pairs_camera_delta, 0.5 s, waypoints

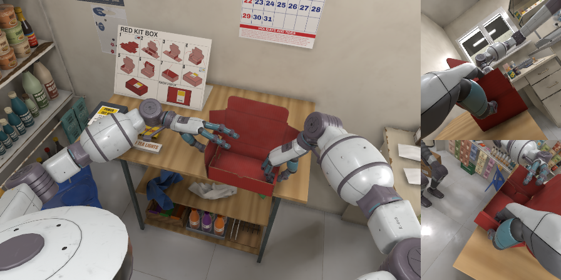R 253 132 1083, 18 72 67, -96 -3 29, 5, tips 30 72 141, 30 99 154, 6 97 155. L 7 31 1107, 64 66 38, -69 30 66, 87, tips 23 -40 151, 32 -129 154, 6 -166 145. Base. Camera 1720, 2 -69 -72

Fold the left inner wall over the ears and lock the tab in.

R: position x=+4 y=+11 z=+12 rotation rx=-0.7 ry=+1.8 rz=-1.4 grip=-5 thumb thumb_x=+2 thumb_y=+20 thumb_z=-15 index index_x=+0 index_y=-13 index_z=-1 middle middle_x=+0 middle_y=-9 middle_z=-1 | L: position x=+12 y=-3 z=-6 rotation rx=-0.1 ry=-0.6 rz=-0.1 grip=+4 thumb thumb_x=+0 thumb_y=-3 thumb_z=-1 index index_x=+0 index_y=-15 index_z=-7 middle middle_x=+0 middle_y=-3 middle_z=-2 | base forward=+0 left=+0 turn_left=+0.0
